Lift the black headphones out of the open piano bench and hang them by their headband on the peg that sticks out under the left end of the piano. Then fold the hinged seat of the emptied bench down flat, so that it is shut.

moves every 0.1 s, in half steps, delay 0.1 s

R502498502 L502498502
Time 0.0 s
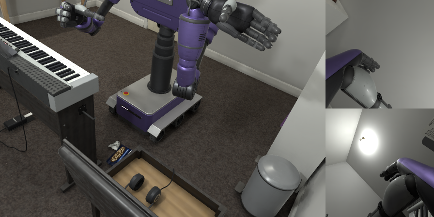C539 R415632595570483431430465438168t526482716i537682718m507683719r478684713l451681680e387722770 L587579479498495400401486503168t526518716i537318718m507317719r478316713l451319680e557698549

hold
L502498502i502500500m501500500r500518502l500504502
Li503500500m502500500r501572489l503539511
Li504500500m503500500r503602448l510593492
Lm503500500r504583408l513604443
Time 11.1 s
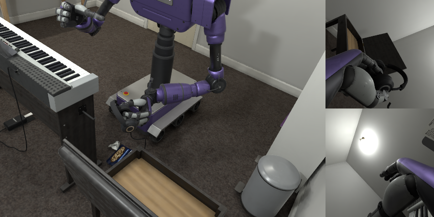C539 R415632595570483431430465438168t526482716i537682718m507683719r478684713l451681680e387722770 L474736529419472449450490586034t527450717i541389719m511390718r483425598l461427589e624738630

L467548488493536514500e499484398
L476554472493538510500e498478388
L481556461495538508500e490472383
L483560455496538504500
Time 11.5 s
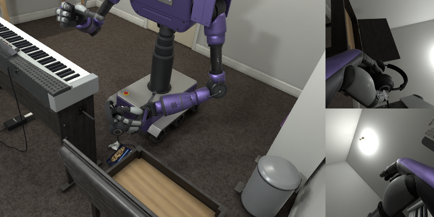C539 R415632595570483431430465438168t526482716i537682718m507683719r478684713l451681680e387722770 L466745529415456471473490596034t527450717i541389719m511390718r483425598l461427589e622735611

L483556455496536502500
L488544463498528500500
L492528475500518498500
L495512488500508494500
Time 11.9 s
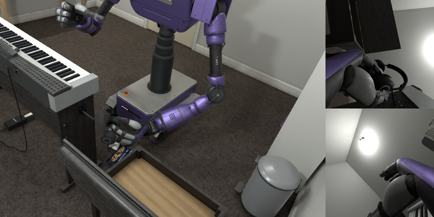C539 R415632595570483430430465438168t526482716i537682718m507683719r478684713l451681680e387722770 L462756523415448494498492600034t527450717i541389719m511390718r483425598l461427589e614730591

hold
hold
L502498502t499474492m500511496
hold
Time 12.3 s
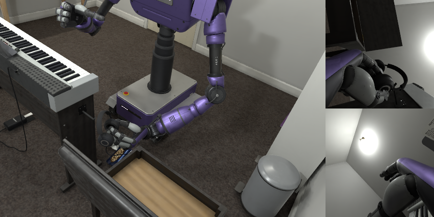C539 R415632595570483431430465438168t526482716i537682718m507683719r478684713l451681680e387722770 L461758521413450497502492600034t527450717i541389719m511390718r483425598l461427589e614729588

hold
hold
L500498502
hold
hold
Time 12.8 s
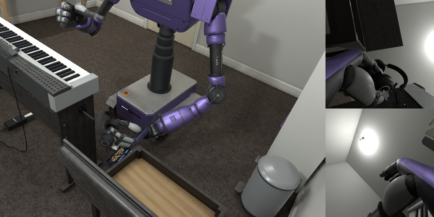C539 R415632595570483431430465438168t526482716i537682718m507683719r478684713l451681680e387721770 L461759521413451497501492600034t527450717i541389719m511390718r483425598l461427589e615729588

hold
L484498505496506504500
L465502508495512508500
L449504515495514510500
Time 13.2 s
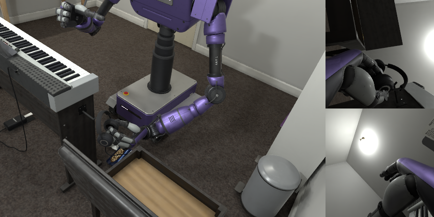C539 R415632595570483431430465438168t526482716i537682718m507683719r478684713l451681680e387721770 L459759522414449500504493600034t527450717i541389719m511390718r483425598l461427589e613729587

L445506518497514510500
L446506524499514508500
L452508525500510504500
L458510525500506500500
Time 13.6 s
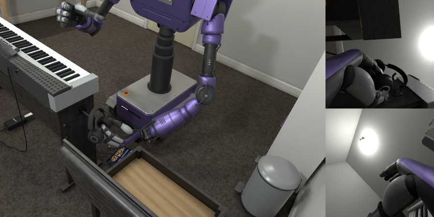C539 R415632595570483431430465438168t526482716i537682718m507683719r478684713l451681680e387722770 L449761527419442510515495599034t526450717i541389719m511390718r483425598l461427589e597730585

L464512526500504500500
L475518518500504500500
L485522511
L494522504
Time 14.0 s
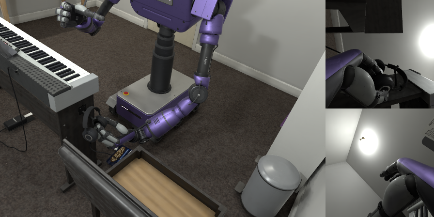C539 R415632595570483431430465438168t526482716i537682718m507683719r478684713l451681680e387722770 L442765531420441512518495598034t526450717i541389719m511390718r483425598l461427589e587731587

L498524504
L500522502
L502520502
L500508502
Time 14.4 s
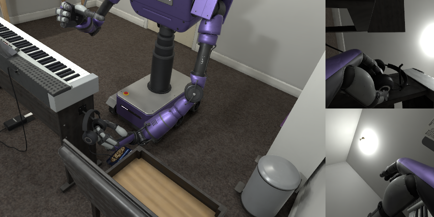C539 R415632595570483431430465438168t526482716i537682718m507683719r478684713l451681680e387722770 L442771532420441512518495598034t526450717i541389719m511390718r483425598l461427589e580732589

hold
hold
hold
L502498500t500480495i500508498m499509497
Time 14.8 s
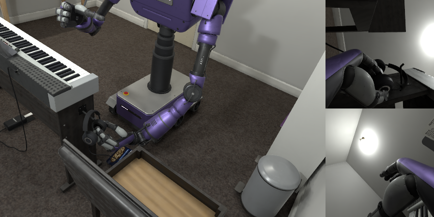C539 R415632595570483431430465438168t526482716i537682718m507683719r478684713l451681680e387722770 L441772532420442512518495598034t526450717i541389719m511389718r483425598l461427589e578732590

L502498500500500500500t500493498i500503499m500503499
Lt500501500i500499500m500499500
Lt500502500i499498500m500498500
Lt500503500i499497500m500497500
Lt500503500i500496500m500496500
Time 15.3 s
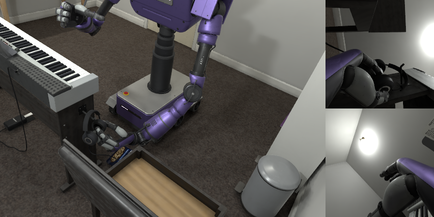C539 R415632595570483431430465438168t526482716i537682718m507683719r478684713l451681680e387722770 L442772532420442512518495598039t526453717i541387719m511387719r483425598l461427589e578732590

Lt500512500i501487500m500487500r500500505l501503506
Li501487500m500487500r500502506l501502506
Lt500507500r500504512l501503510
Li500497501r499502507
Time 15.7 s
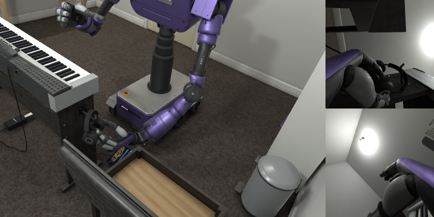C539 R415632595570483431430465438168t526482716i537682718m507683719r478684713l451681680e387722770 L442772532420442512518495598064t526464717i541374719m511374719r483427604l462430594e578732590

L504496500r499499506l500500505
L520490495r500500504l501500503
L539484491r500502505l501500503e533496482
L553478486e556492478
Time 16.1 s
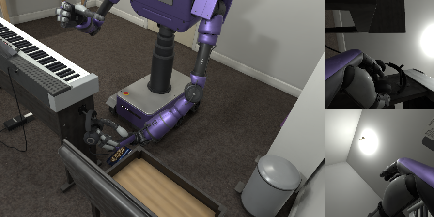C539 R415632595570483431430465438168t526482716i537682718m507683719r478684713l451681680e387722770 L444771531420441512518495598066t526464717i541372720m511372719r482428612l462431602e580732590

L557472488498502498500r500501502l501501502
L558456496494500494500
L556440502491500489500
L549426509487500487500
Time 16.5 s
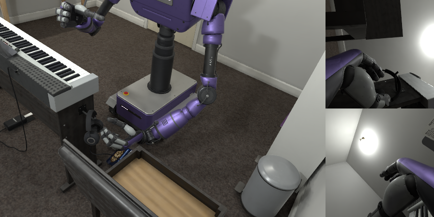C539 R415632595570483431430465438168t526482716i537682718m507683719r478684713l451681680e387722770 L455764529417446512517495598066t526464717i541372720m511372719r483430615l463432604e600730584

L543414511485498485500t501501501i500499500m500498501
L534406504481500481500t501510501i500490500m500490501e595454464
L525400488477502478500t500518500i500482499m500482500
L512400467471504478500t500516500i500483500m500484500
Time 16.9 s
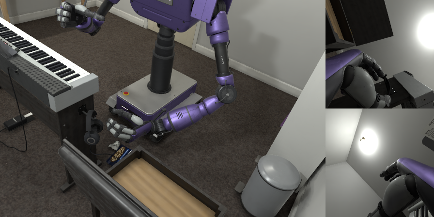C539 R415632595570482431430465438168t526482716i537682718m507683719r478684713l451681680e387722770 L462746530409461515516502599078t527470718i541366720m511366720r483430615l463432604e627722580

L501406454469506478500
L492410443469508478500i500497500m500497500
L486414437469508478500t500501500
L484414437472506476500
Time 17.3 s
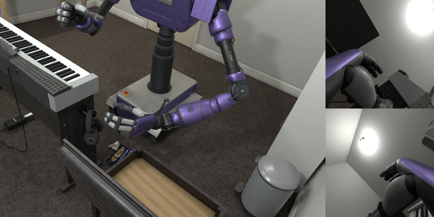C539 R415632595570482431430465438168t526482716i537682718m507683719r478684713l451681680e387722770 L461729521405483525522518596104t526483718i541353720m511353719r483430615l463432604e641708568

L484414435472506476500
L486414437472504474500
L486414435472504474500
L488416435472502474500
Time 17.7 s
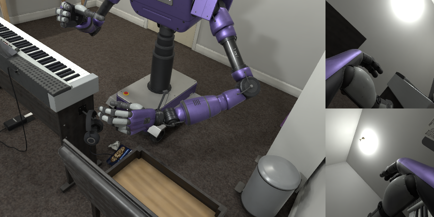C539 R415632595570483431430465438168t526482716i537682718m507683719r478684713l451681680e387722770 L457713508405506531531531590105t526483718i541353719m511353719r483430615l463432604e645693555

L491418431472500474500
L497428428472496472500
L503432422472494472500
L512440419474490472500
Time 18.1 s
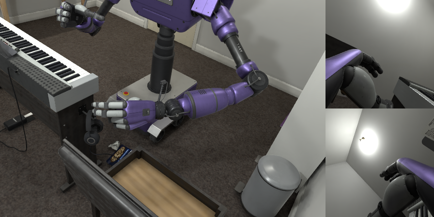C539 R415632595570483431430465438168t526482716i537682718m507683719r478684713l451681680e387722770 L455699494409530528539542582105t526483718i541353719m511353719r483430615l463432604e646677544

L518444415474486472500
L520450415474486474500
L518450417474486474500
L516452415474486474500
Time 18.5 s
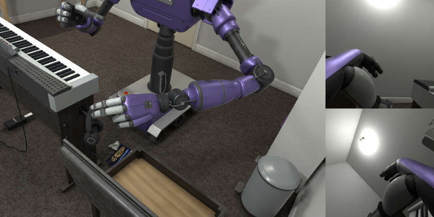C539 R415632595570483431430465438168t526482716i537682718m507683719r478684713l451681680e387722770 L458690475416552515543548577105t526483718i541353719m511353719r483430615l463432604e647665538

L518452415474486474500
L516452415474486474500
L516452417474484474500
L514456419474484474500
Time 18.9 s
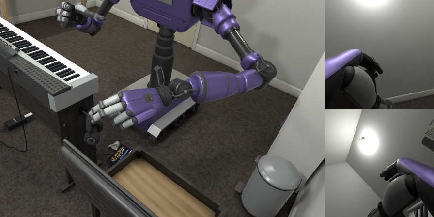C539 R415632595570483431430465438168t526482716i537682718m507683719r478684713l451681680e387722770 L462683456427568497546552571105t526483718i541353719m511353719r483430615l463432604e645656533

L510460418474484474500
L501470420476484474500
L493478421476484474500
L483488423476482474500
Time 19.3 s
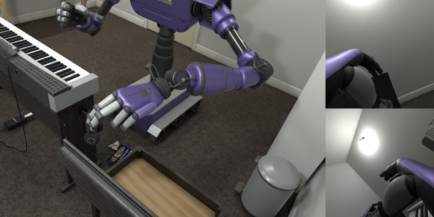C539 R415632595570483430430465438168t526482716i537682718m507683719r478684713l451681680e387722770 L464677438443579478550554567105t526483718i541353719m511353719r483430615l463432604e637652528

L475498424478480474500
L469506426478478474500
L467510426476478474500
L465510425476478474500
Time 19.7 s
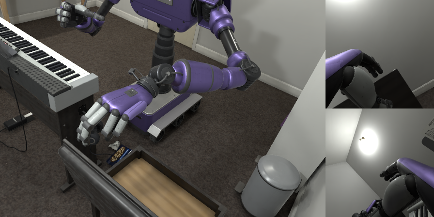C539 R415632595570483430430465438168t526482716i537682718m507683719r478684713l451681680e387722770 L460678420463585461553553566105t526483718i541353719m511353719r483430615l463432604e620652522

L465512427476478474500e371512485
L467518432478480474500e372508491
L468524438478482476500e376512500
L479538456483486483500e397520505
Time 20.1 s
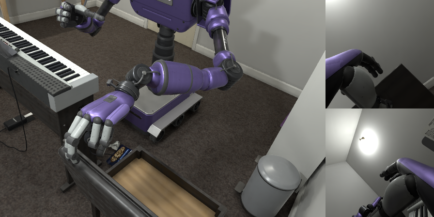C539 R415632595570483430430465438168t526482716i537682718m507683719r478684713l451681680e387722770 L455682403487584448555550567105t526483718i541353719m511353719r483430615l463432604e597652519

L491554481489490487500e433528510
L502556496492496493500e461534511
L504550504496500498500e473528510
L502530504
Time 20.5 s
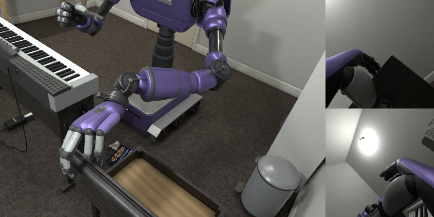C539 R415632595570483431430465438168t526482716i537682718m507683719r478684713l451681680e387722770 L454693398498582443556548568105t526483718i541353719m511353719r483430615l463432604e586655520

L502512504500500500500
hold
L500496502
hold
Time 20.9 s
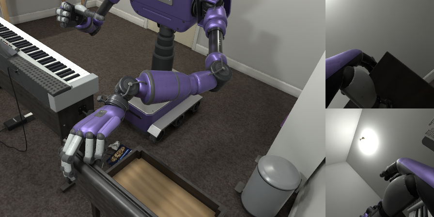C539 R415632595570483431430465438168t526482716i537682718m507683719r478684713l451681680e387721770 L454696399498582443556548568105t526483718i541353719m511353719r483430615l463432604e586657521

hold
L515492519498500502500t500495500i500505500m500505500
L531486540494500506500
L552480562491500507500i500505500m500505500
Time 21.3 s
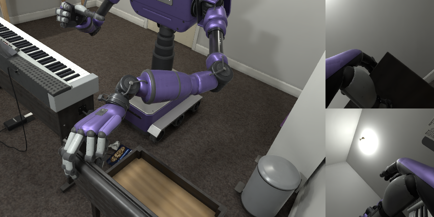C539 R415632595570483431430465438168t526482716i537682718m507683719r478684713l451681680e387721770 L455695401497581442555550567100t526481718i542354719m511355719r483430615l463432604e587657521

L563484572491500509500t500496500i500499500m500499500e581524514
L571488581493502510500m500499500e591520516
L573492583493504510500t500497500i500498500e591518520
L573498581495504512500t500497500e590516526
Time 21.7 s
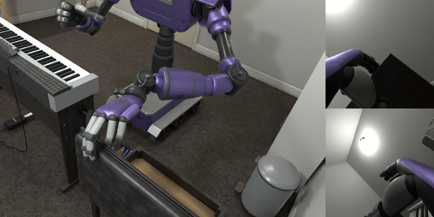C539 R415632595570483431430465438168t526482716i537682718m507683719r478684713l451681680e386721770 L468690417488575435551561561096t526476718i542354719m511354720r483430615l463432604e610663524

L573506581497504512500t500496500e590512530
L575514579499506512500e588508534
L573524579499506512500t500497500e588506538
L571530577497506512500t500499499i500502500m500502499e580504539
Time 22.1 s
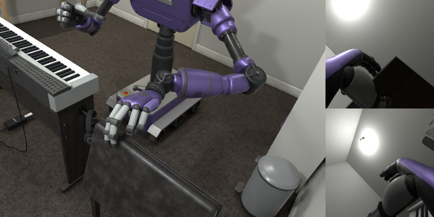C539 R415632595570483431430465438168t526482716i537682718m507683719r478684713l451681680e386721770 L483691434476569432546570555092t527473718i542354719m511355720r483430615l463432604e635665532

L567536575495506512500i500503500m500503500e574500539
L565542571495506512500t500501500i500511500m500510500e566492537
L564548566495506512500t500491500i500504500m500503500r500500498l500499499e556492534
L562556566495506512500t501479498i499506499m499506498r500500495l501499496e548500535
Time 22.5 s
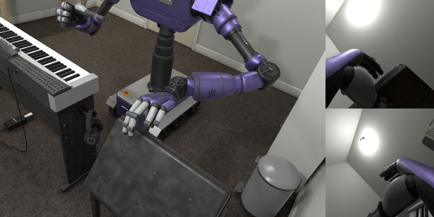C539 R415632595570483431430465438168t526482716i537682718m507683719r478684713l451681680e386721770 L496698450464562430540578548090t526478718i542362719m511362719r483430615l463432604e655662541

L560566562495506512500t502466495i499508499m499509497r500500495l501499495e540510535
L556572558493506512500i499509499r500500495l501499496e530518532
L552578556493508512500t499507501i501501501m501500502r500500504l500501504e520526529
L549584551493508512500t498519503i501497501r500500504l500501503e512534529
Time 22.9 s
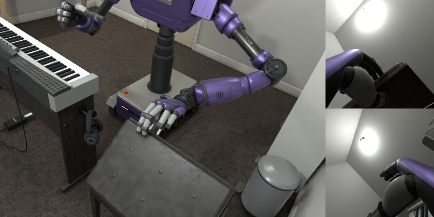C539 R415632595570483431430465438168t526482716i537682718m507683719r478684713l451681680e386721770 L508711464453553429534584541057t528453715i540370718m510371717r483430610l463430599e668661550

L547588549495508512500t498520503r500500504l500500503e504540526
L545590545495506512500t499506500m500499500r500499502l501500502e496548524
L541588543493504510500t499496500
L537582543491502507500t499491499
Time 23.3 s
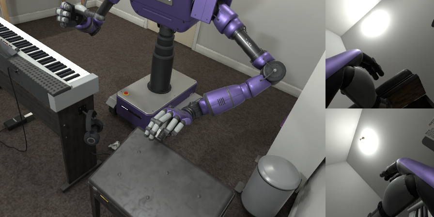C539 R415632595570483431430465438168t526482716i537682718m507683719r478684713l451681680e387722770 L517730475444545431528589534092t526484718i541366719m511366719r483430615l463432604e672665556

L535576540491500507500t500486499
L530566534494498506500t500484499
L522558526496498504500t500483499
L515546517498498502500t500482499
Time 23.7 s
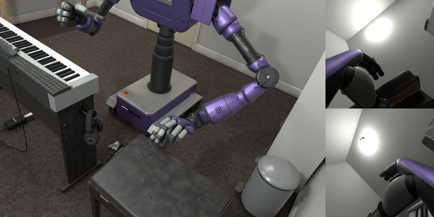C539 R415632595570483431430465438168t526482716i537682718m507683719r478684713l451681680e387722770 L524746483440535428523594527087t526480718i541366719m511366719r483429616l463432604e670677562

L511540515500498500500t501484499
L507532511t501485499
L507528509t501487499
L506522504502498498500t501488498e484516499
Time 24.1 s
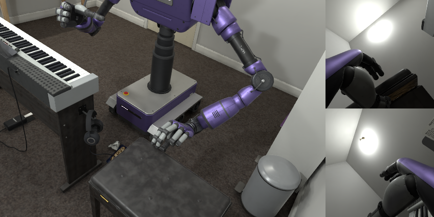C539 R415632595570483431430465438168t526482716i537682718m507683719r478684713l451681680e387722770 L525755485439533428521594525078t526471718i541366719m511366719r483429616l463432604e667685566

L504516504
L502510502
L502506504t500491499
L502504504t500492499
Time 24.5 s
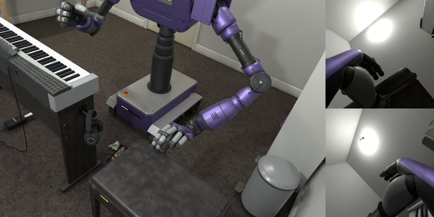C539 R415632595570483431430465438168t526482716i537682718m507683719r478684713l451681680e387722770 L526759485440533427521594525076t526468717i541366719m511366719r483429616l463432604e665688566

L502506502
L504506502t501493499
L504504502t501493500
L502504502t501494500
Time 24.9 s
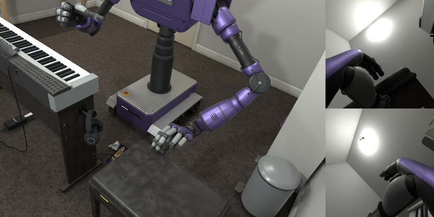C539 R415632595570483431430465438168t526482716i537682718m507683719r478684713l451681680e387722770 L526761485440533427521594526075t526467717i541366719m511366719r483429616l463432604e664689567

L502508502t500495500
Lt500497500
Lt500500499
Lt500502500
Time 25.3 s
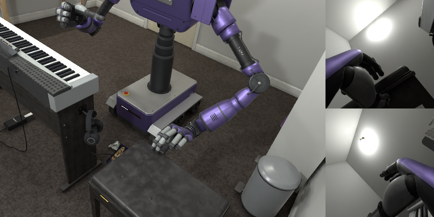C539 R415632595570483431430465438168t526482716i537682718m507683719r478684713l451681680e387722770 L526763485440534427521594526071t527463717i541366719m511366719r483429616l463432604e664690567

Lt500503500
L502500504t500505501
L511498515t500505500
L522494532t500505500i500499500m500499500
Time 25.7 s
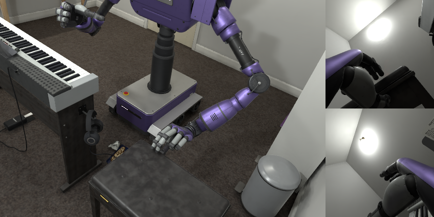C539 R415632595570483431430465438168t526482716i537682718m507683719r478684713l451681680e387722770 L526763486440534427522594526075t527467718i541366719m511366719r483429616l463432604e664689567

L521468542504500496500t500511500i500490500m500490500
L511434543508498495500t500518500i500482500m500482500
L493404538513494491500t500519500i500481500m500482500
L482394533517492487500t500512500i500489500
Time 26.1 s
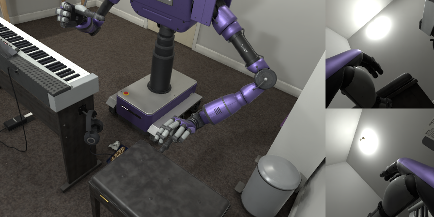C539 R415632595570482431430465438168t526482716i537682718m507683719r478684713l451681680e387722770 L530754494443540428524592532105t526483718i542352720m511352719r483429616l463432604e671682567

L470394528521490485500e518434471
L464402524521488485500e504454472
L469424518515490489500e491482479
L477448512509494493500
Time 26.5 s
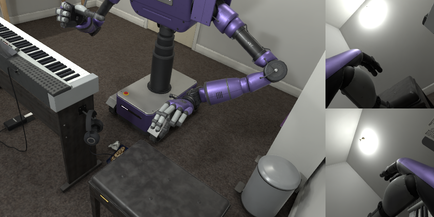C539 R415632595570482431430465438168t526482716i537682718m507683719r478684713l451681680e387722770 L524735500456559432531581550120t526491718i542345719m511345719r483429616l463432604e677666562

L489474507502498498500
hold
hold
L502500498498502504500
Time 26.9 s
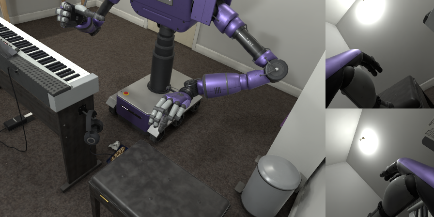C539 R415632595570483431430465438168t526482716i537682718m507683719r478684713l451681680e387722770 L522730501460562433533578553120t526491718i542345719m511345719r483429616l463432604e676664560

hold
L502498500
hold
hold
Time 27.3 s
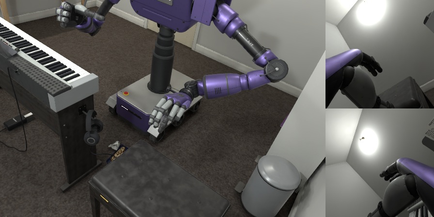C539 R415632595570483431430465438168t526482716i537682718m507683719r478684713l451681680e387722770 L522730501459562433532579553120t526491718i542345719m511345719r483429616l463432604e676664560

hold
hold
hold
hold
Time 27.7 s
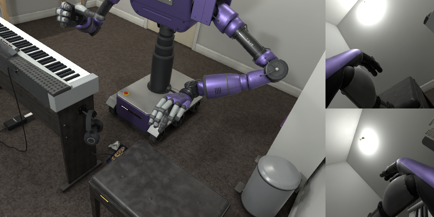C539 R415632595570483431430465438168t526482716i537682718m507683719r478684713l451681680e387722770 L522731501459562433532579553120t526491718i542345719m511345719r483429616l463432604e676664560

hold
hold
hold
hold
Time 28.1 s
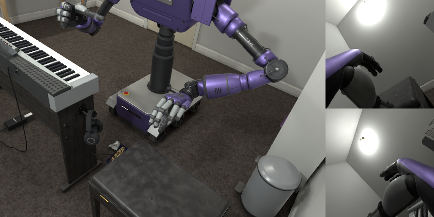C539 R415632595570483431430465438168t526482716i537682718m507683719r478684713l451681680e387722770 L522731501459562433532579553120t526491718i542345719m511345719r483429616l463432604e676664560

done
